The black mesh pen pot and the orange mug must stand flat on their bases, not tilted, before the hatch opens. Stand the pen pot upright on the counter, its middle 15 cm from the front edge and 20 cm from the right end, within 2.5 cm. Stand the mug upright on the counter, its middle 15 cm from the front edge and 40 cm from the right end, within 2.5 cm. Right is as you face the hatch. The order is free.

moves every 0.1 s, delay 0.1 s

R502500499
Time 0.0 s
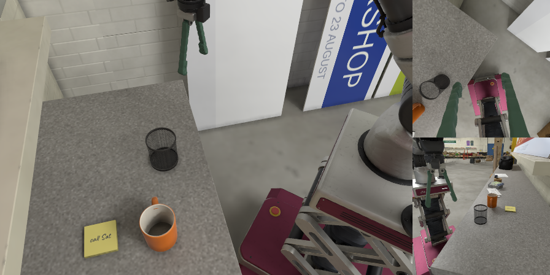C550 R492636431501600500553500585096e554522385

R499499495
R496500488
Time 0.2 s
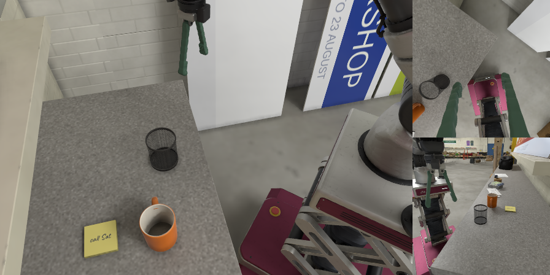C550 R492636431501600500553500585096e554522385

R492502477
R488504467
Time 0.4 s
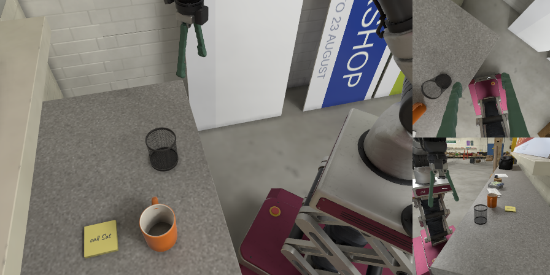C550 R490636427501600500553500585096e554522383

R485505460
R483506456
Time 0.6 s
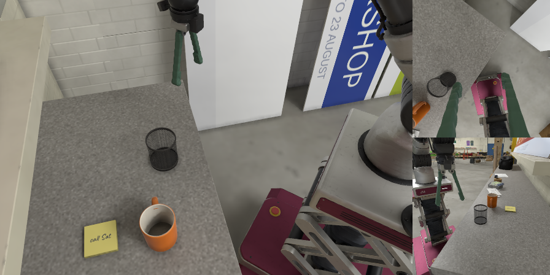C550 R487637420501600500553500585096e552522380

R483507455
R483509454
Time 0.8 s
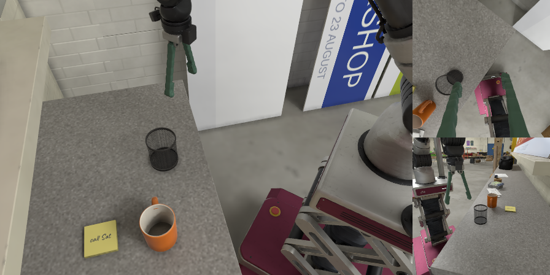C550 R483639410501600500553500585096e550522376

R482511454500500501500
R482512455
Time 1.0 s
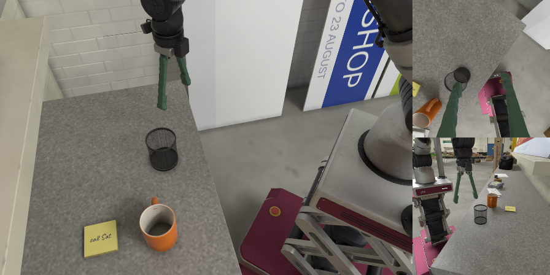C550 R478641400501600500553500585096e548523371

R485515458
R486517463
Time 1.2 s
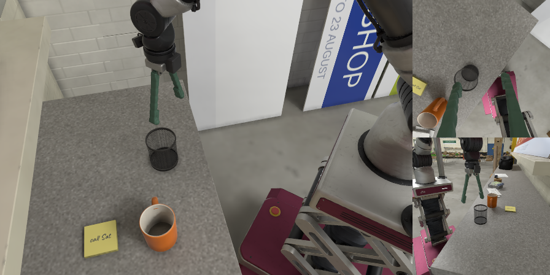C550 R474644390500600500553500585096e545524367

R490518473
R495516484
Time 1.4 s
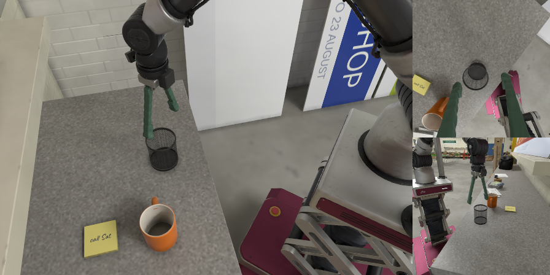C550 R471648383500600500553500585096e541527363

R499511493
R500504497
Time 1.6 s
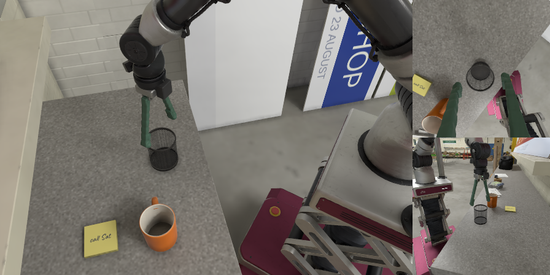C550 R470652381500600500553500585096e539529361

hold
hold
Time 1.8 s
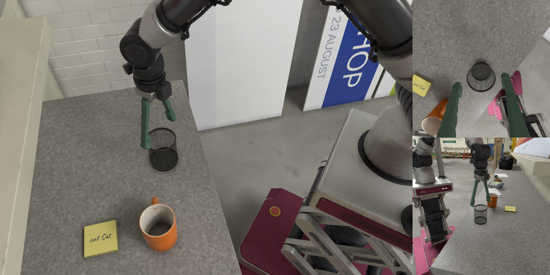C550 R470653380500600500553500585096e538530361

hold
hold
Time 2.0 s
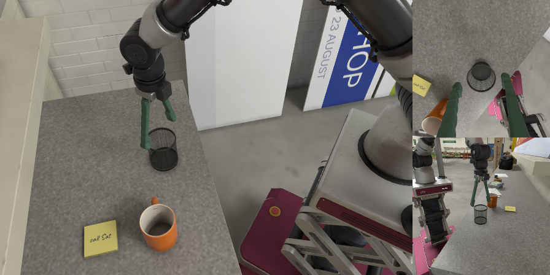C550 R470653380500600500553500585096e538530361

R502498500
R503498499
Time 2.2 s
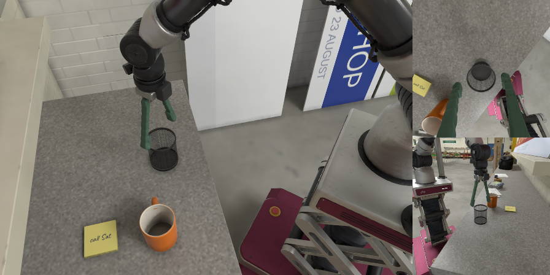C550 R470653380500600500553500585096e538530361

R503498499
hold
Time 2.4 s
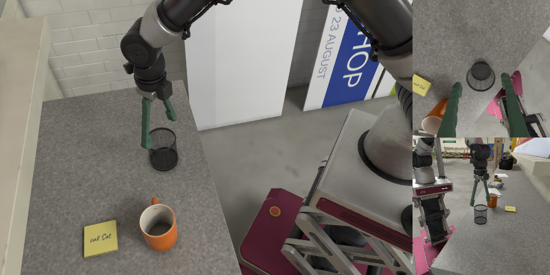C550 R470652380500600500553500585096e539529361

hold
R501500499
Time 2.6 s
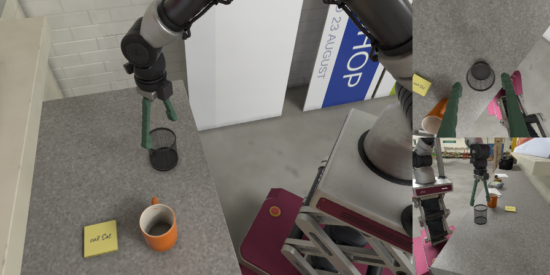C550 R470652380500600500553500585096e539529361

R501505498
R502511498
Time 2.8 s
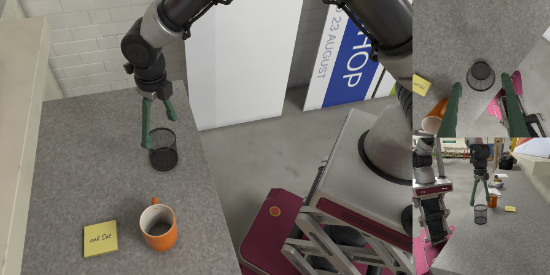C550 R470653380500600500553500585096e539529361

R502517498
R502521498
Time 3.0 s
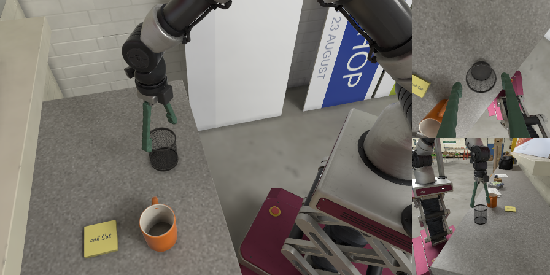C550 R470656380500600500553500585096e538531361

R502519499
R502514499
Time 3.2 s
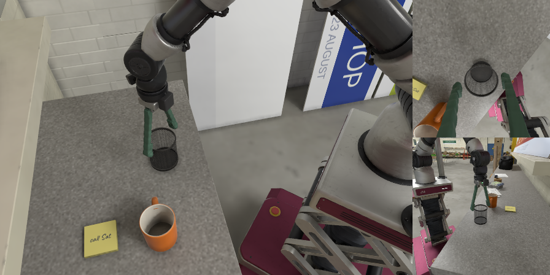C550 R470661380500600500553500585096e536533361

R502508499
R502505499
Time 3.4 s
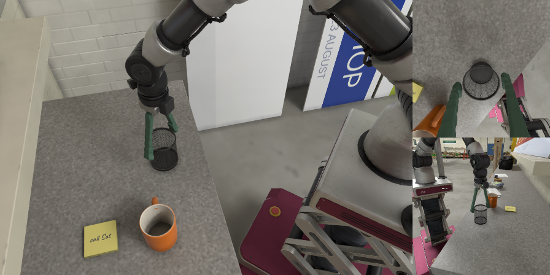C550 R471664380500600500553500585096e534535362

R501503500
hold
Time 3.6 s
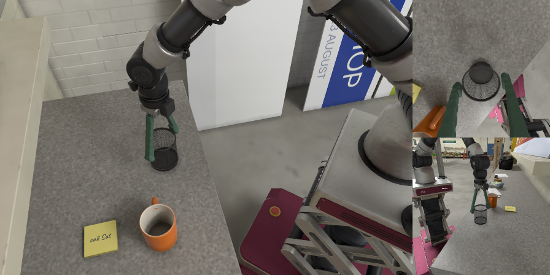C550 R471665379500600500553500585096e534535362

hold
R501498499500500500486
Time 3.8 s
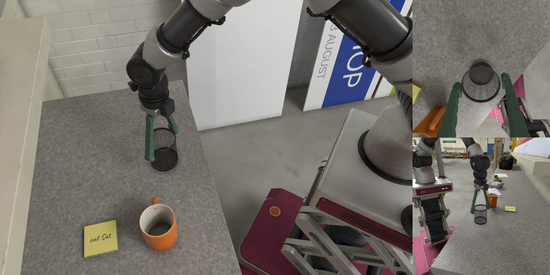C550 R471665380500600500553500585096e534536362

hold
hold
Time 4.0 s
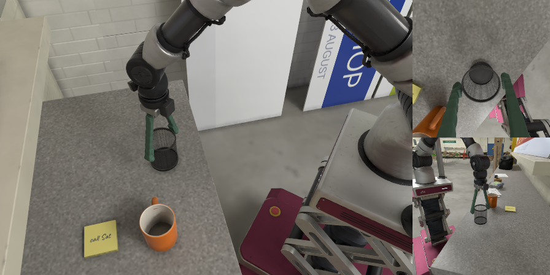C550 R470665380500600500553500585087e534536362

hold
hold
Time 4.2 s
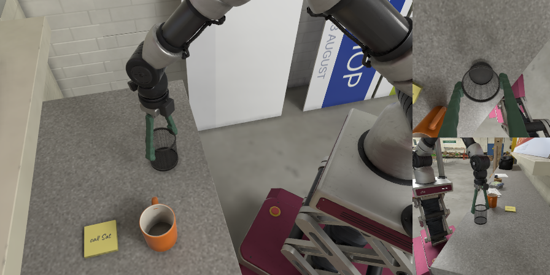C550 R470665380500600500553500585087e534536362

R502499499501500500494
hold
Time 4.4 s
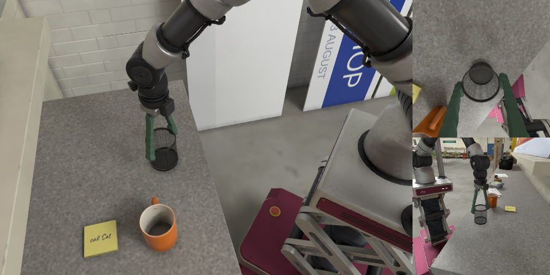C550 R470665380500600500553500585087e534536362

hold
hold
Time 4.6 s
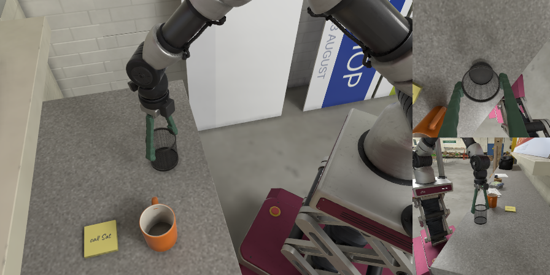C550 R471665380500600500553500585087e534535361

R501492500
R500483502
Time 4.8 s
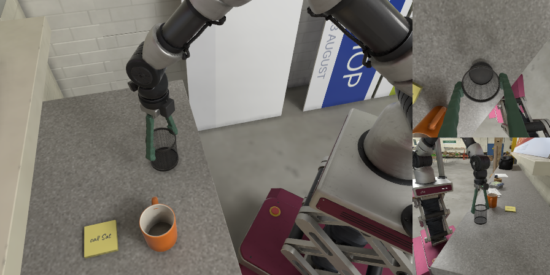C550 R471664380500600500553500585087e534536361

R495475510
R489474520
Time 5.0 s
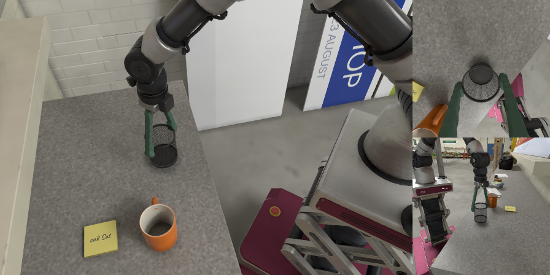C550 R470660381500600501553499585087e535534361

R483483532
R479493540
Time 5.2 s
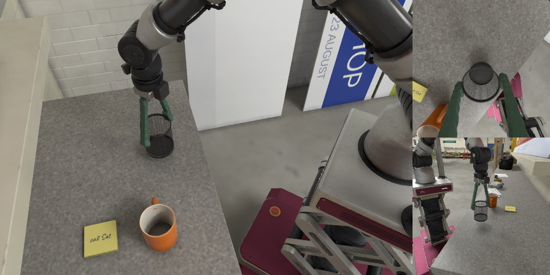C550 R467655386500600500553499585087e536533363

R477498543
R477501542
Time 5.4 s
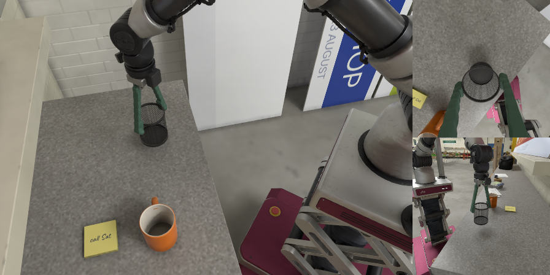C550 R462654396501600500553499585087e534537368

R481508537
R485515530
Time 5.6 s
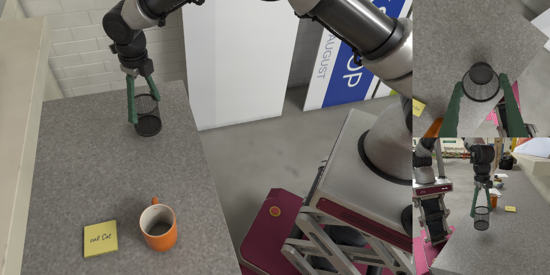C550 R457655405501600500553499585087e531543374

R492517517
R498516507
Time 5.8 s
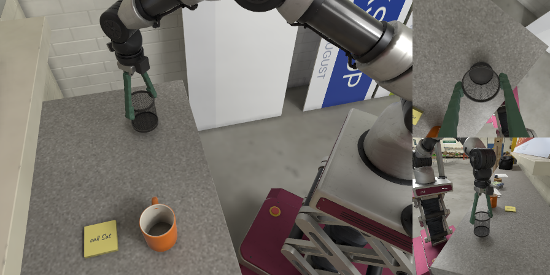C550 R453659411501600500553499585087e528550378

R501509500
hold
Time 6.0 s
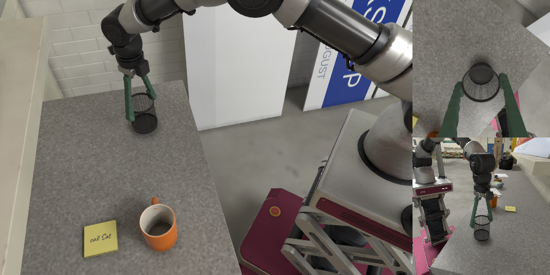C550 R453662412501600500553499585087e527553380

hold
R502498499
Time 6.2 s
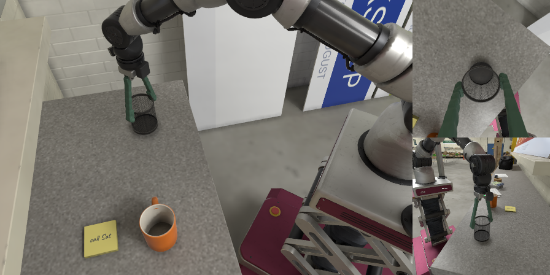C550 R453663412500600500553499585087e526553380

R502499499
R502502499
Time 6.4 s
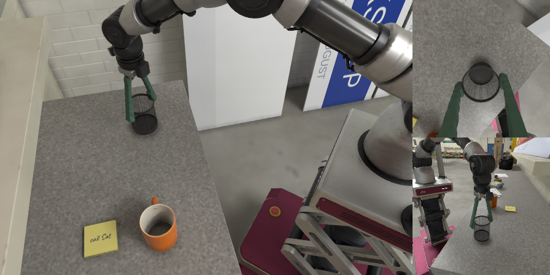C550 R453663412500600500553499585087e526553380

R502505499
R502504499
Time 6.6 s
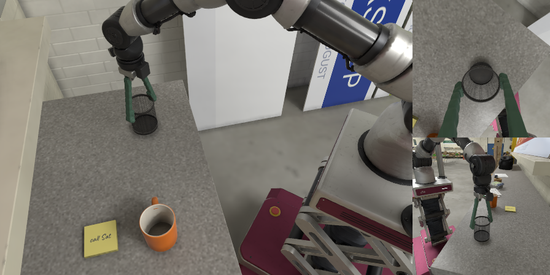C550 R453664412500600500553499585087e526553380

R502502499500500500510
hold
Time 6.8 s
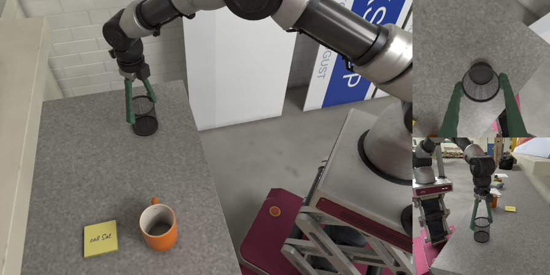C550 R453665412500600500553499585087e526554380

hold
hold
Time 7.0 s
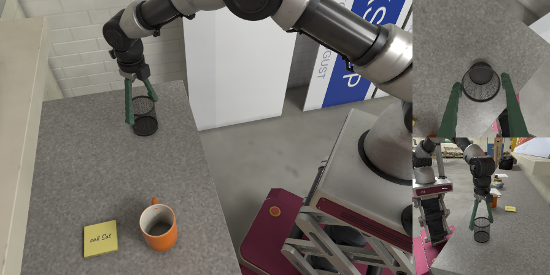C550 R453665412501600500553499585096e526554380

hold
hold
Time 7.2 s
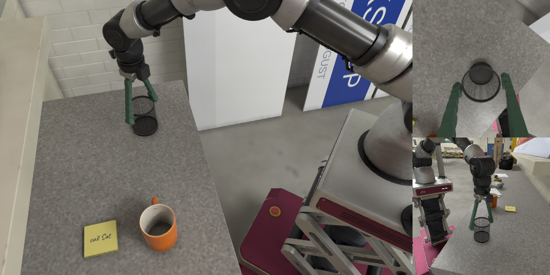C550 R453665412501600500553499585096e526554380

R501490499
R501480499
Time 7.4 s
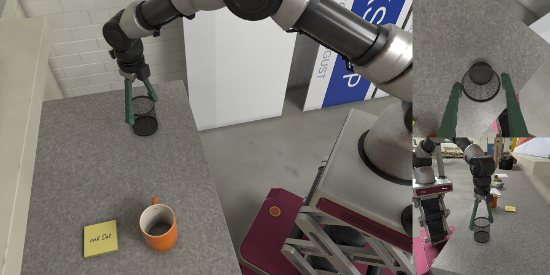C550 R453664412501600500553499585096e526554380

R503469497
R504462493
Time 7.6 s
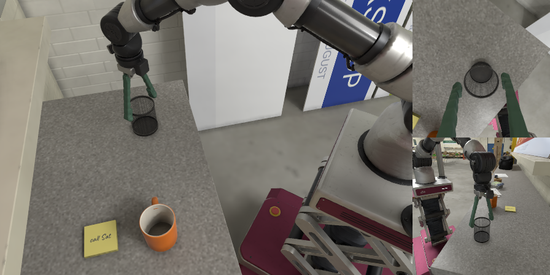C550 R453659412501600500553499585096e527552380

R507466478
R510475463500501500500
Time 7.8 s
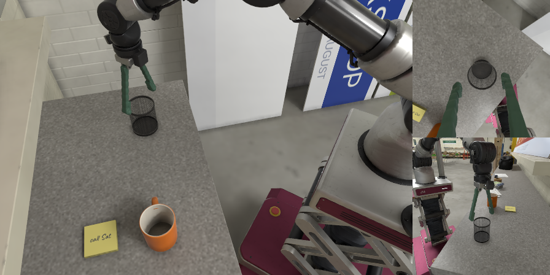C550 R454651410500600500553500585096e529548378

R512487454500502500500
R512496451500503500500
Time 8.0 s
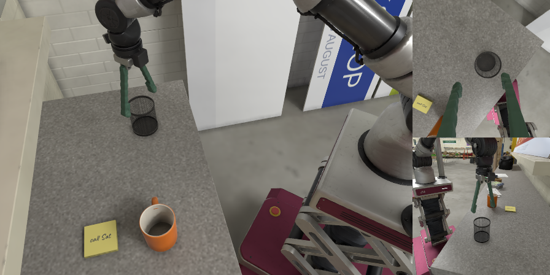C550 R456646398500600500554500584096e533539370

R513500449500504500500
R513499449499505500500
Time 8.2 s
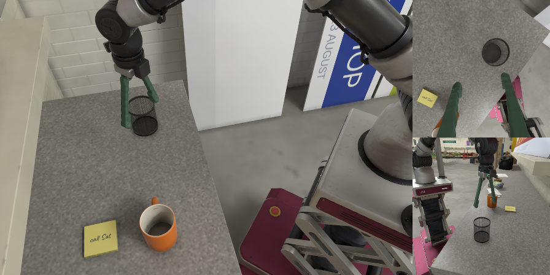C550 R458647390500600501556500583096e534537367

R513498449499505500500
R513499448500505500500
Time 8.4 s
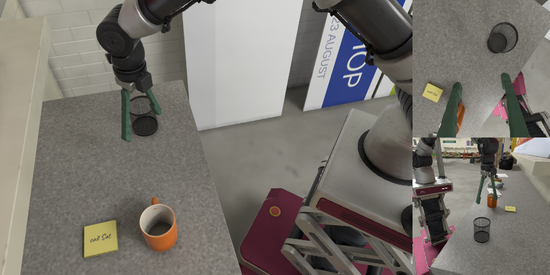C550 R460646378499600500559500581096e536533361

R513500448500504500500
R513499448500504500500
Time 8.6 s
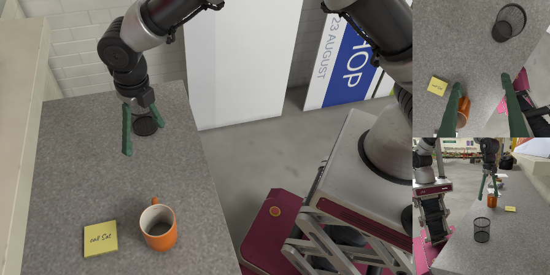C550 R463646367499600501562500579096e537530355

R514499450500505499500
R513499449499505500500
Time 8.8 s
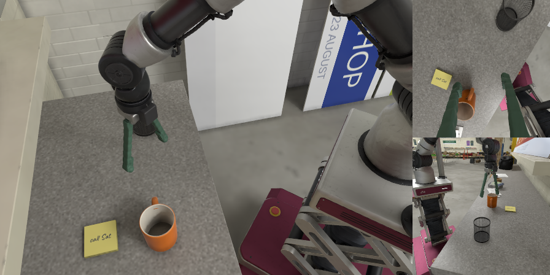C550 R465646356499600501564500576096e539528348

R513501449499504500500
R514503449500504500500
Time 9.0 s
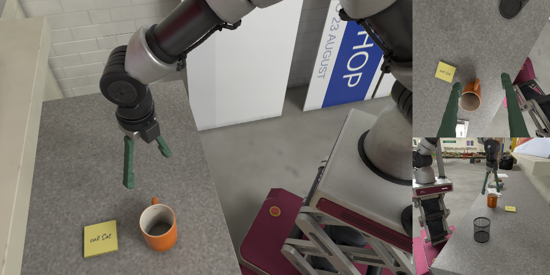C550 R468647345499600500567501574096e541527342

R512506452500504500500
R511509458500504500500
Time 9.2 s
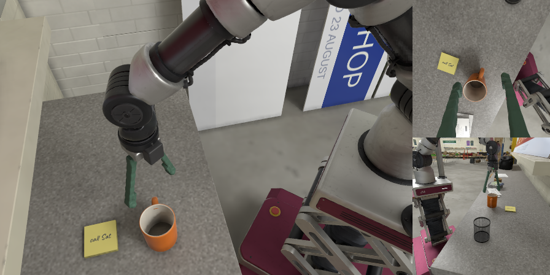C550 R470648334499600500569500572096e543527336

R508512472
R505513484499502500500
